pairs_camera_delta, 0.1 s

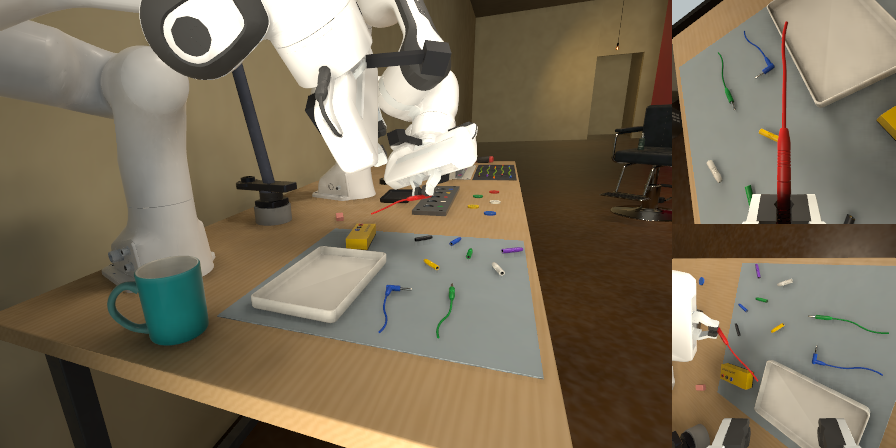R 51 -103 460, 48 60 64, -7 75 -66, 42. L 168 -64 723, -22 90 -38, -63 16 76, 8. Camera 270, -6 -96 -28

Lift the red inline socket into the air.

R: position x=+23 y=-11 z=+41 rotation rx=+5.1 ry=-2.0 rz=-8.7 grip=-7 | L: position x=+8 y=-12 z=-20 rotation rx=-7.1 ry=+11.8 rz=-3.2 grip=-8
